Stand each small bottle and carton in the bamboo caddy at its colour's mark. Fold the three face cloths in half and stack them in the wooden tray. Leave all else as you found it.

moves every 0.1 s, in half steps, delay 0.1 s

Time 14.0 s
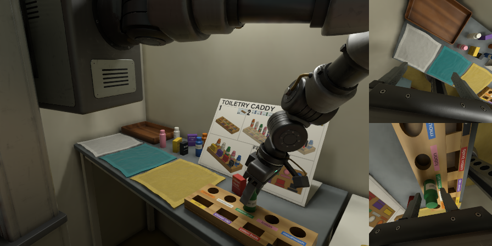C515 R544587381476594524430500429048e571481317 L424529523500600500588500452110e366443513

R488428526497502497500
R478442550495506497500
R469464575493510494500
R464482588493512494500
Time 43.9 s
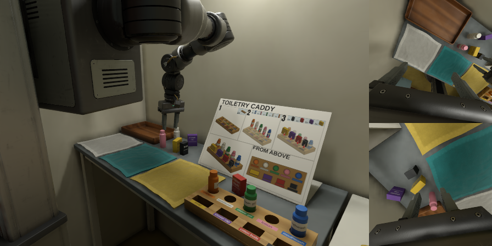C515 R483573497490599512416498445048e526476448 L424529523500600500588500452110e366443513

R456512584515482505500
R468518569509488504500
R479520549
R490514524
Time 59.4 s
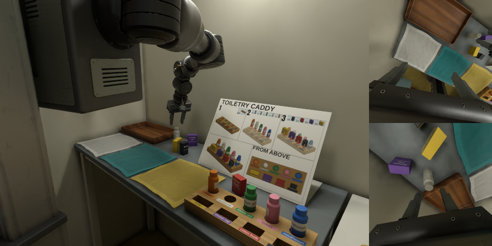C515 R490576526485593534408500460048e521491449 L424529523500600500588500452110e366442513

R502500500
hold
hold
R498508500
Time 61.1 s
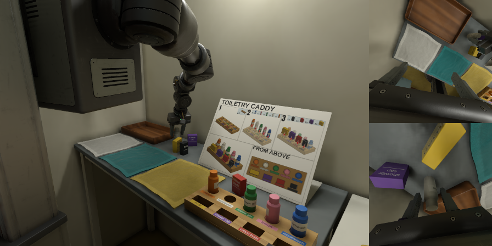C515 R490591528485593534408500460048e513502449 L424529523500600500588500452110e366442513

hold
R500500498500500500497
hold
R500500500500500500497
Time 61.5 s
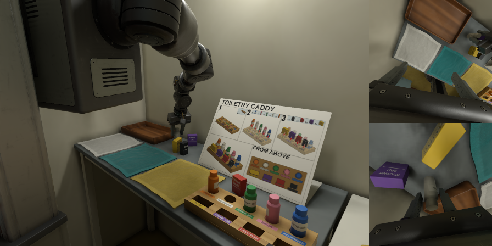C515 R490591528485593534408500460042e513502449 L424529523500600500588500452110e366442513

hold
R498500500500500500497
hold
R500500498500500500497
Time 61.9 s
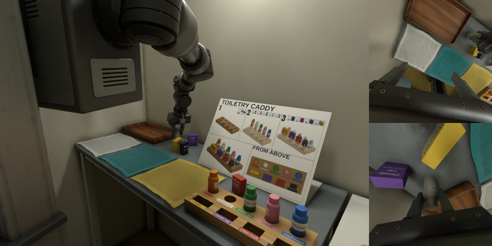C515 R490591528485593534408500460036e513502449 L424529523500600500588500452110e366442513

hold
R500498500500500500497
hold
R500498500500500500497
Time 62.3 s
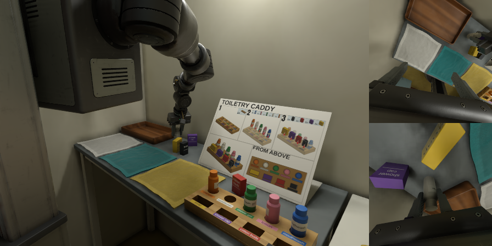C515 R490591528485593534408500460031e513502449 L424529523500600500588500452110e366442513

hold
hold
R500500500500500500497
hold
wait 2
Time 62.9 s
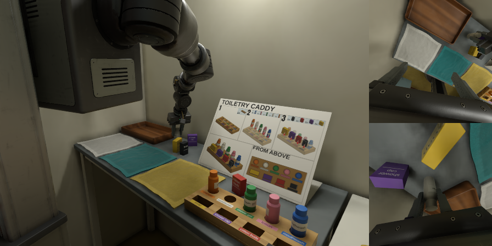C515 R490591528485593534408500460031e513502449 L424529523500600500588500452110e366442513

R497486495
R490472488e529476498
R477456474e544466494
R463452457e549468491
R447456443e546474486
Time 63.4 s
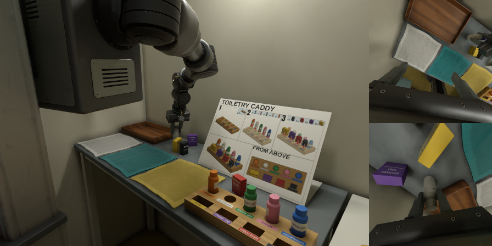C515 R488587526485593534408500460031e518498449 L424529523500600500588500452110e366443513

R437466433
R431472425
R433474425
R438474422
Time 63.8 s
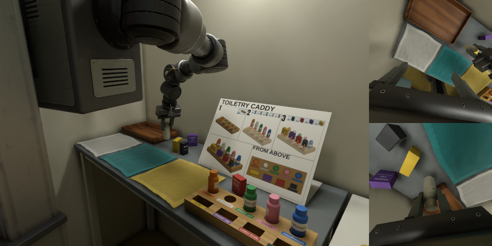C515 R476579513485593534408500460031e526495447 L424529523500600500588500452110e366443513

R451476419500496502500e515488495
R492480418500492500500e541486483
R534484420500486500500e570488464
R565488422498482500500e587490450
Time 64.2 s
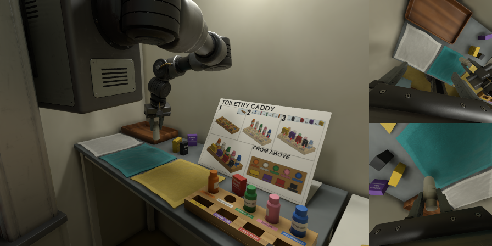C515 R467574497484593534409501458031e530493445 L424529523500600500588500452110e366443513

R574492424498482502500e591490441
R574492426498482502500
R572492426500482500500
R572490428500480500500
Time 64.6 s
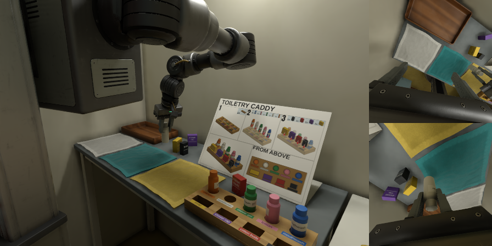C515 R481572482480593532415500447031e547491434 L424529523500600500587500452110e366443513

R574490426500482500500
R574490426498482500500e570484417
R574490426498482500500e564480414
R572490428500482500500e560484407
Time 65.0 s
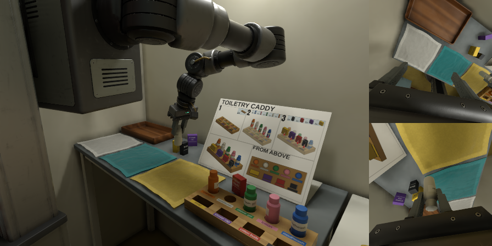C515 R495570467477593529422500437031e563489417 L424529523500600500588500452110e366443513

R572490428500482500500e557484400
R570490426500482500500
R572490426500482500500
R572494424498486500500
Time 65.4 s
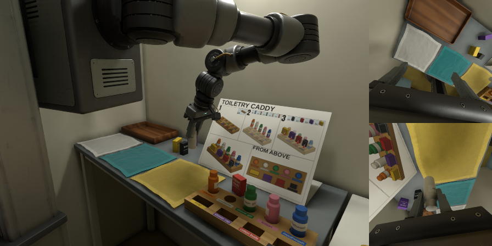C515 R510568453473593526431500428031e574486398 L424529523500600500588500452110e366443513

R570496424498490500500
R567498423500494500500
R565498420500494500500
R563500420
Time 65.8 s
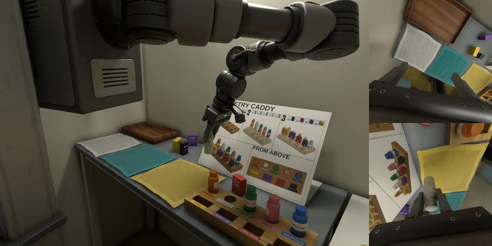C515 R524567437471593524437500422031e581484375 L424529523500600500588500452110e366443513

R565500420
R565500418500498500500e495484394
R563500420500496500500
R556500416500496500500
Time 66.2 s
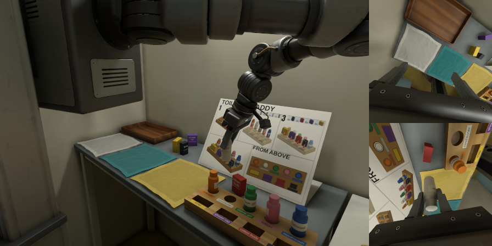C515 R537567421470593523439500421031e581482353 L424529523500600500588500452110e366443513

R538502412
R499506414498498500500
R458510421
R440522429
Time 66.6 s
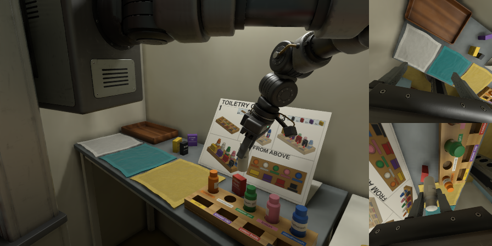C515 R544568404470593523440500420031e577480333 L424529523500600500588500452110e366443513

R442536440500500500500
R462546461
R484546482
R499532496
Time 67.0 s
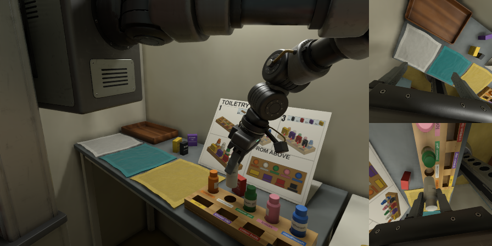C515 R533574392470593522441500420031e575481325 L424529523500600500588500452110e366443513

hold
hold
hold
hold
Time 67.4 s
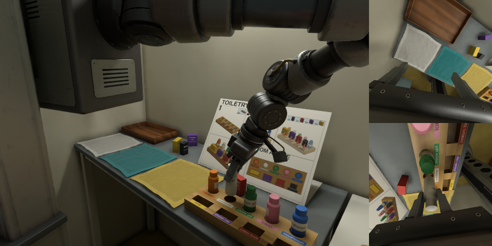C515 R533578391470593522441500420031e575483327 L424529523500600500588500452110e366443513

hold
R500504502
R502510502
R500516502
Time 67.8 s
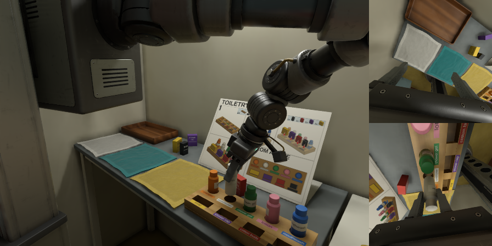C515 R533578391470593522441500420031e575483327 L424529523500600500588500452110e366443513

R500520500
R498524498
R500526498
R500526500
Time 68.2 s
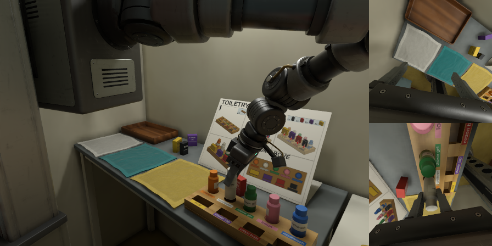C515 R533582392470593522441500420031e576484329 L424529523500600500588500452110e366443513

R500526500
R500522500
R500518500
hold
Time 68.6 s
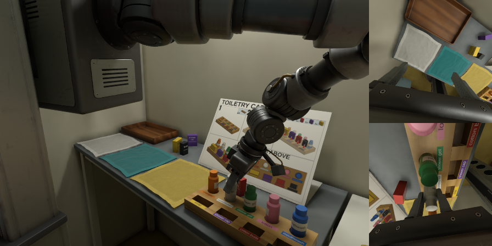C515 R533588392470593522441500420031e576486331 L424529523500600500588500452110e366443513

hold
hold
R500500500500500500515
hold
hold
